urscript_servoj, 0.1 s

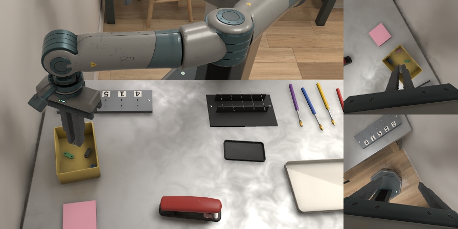R joints 158 33 -142 136 130 -57 64, 391 -207 187, 0 0 -100, 0 -100 0, 128. L joints 96 4 -92 49 90 -90 61, 789 28 89, 10 3 -99, 28 -96 0, 12. Torso joints 588. Camera 1071 470 846, -51 -32 -80, -58 81 5
servoj([2.7524, 0.5825, -2.4860, 2.3738, 2.2768, -0.9874, 1.1134]) # right
rq_move(0) # right
servoj([1.6837, 0.0674, -1.6123, 0.8527, 1.5795, -1.5646, 1.0693]) # left
rq_move(232) # left
set_torso([0.588])

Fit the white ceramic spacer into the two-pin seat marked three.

servoj([2.7511, 0.5820, -2.4869, 2.3740, 2.2752, -0.9859, 1.1141]) # right
servoj([1.7161, 0.0811, -1.6169, 1.0639, 1.6086, -1.5935, 1.3960]) # left
rq_move(242) # left
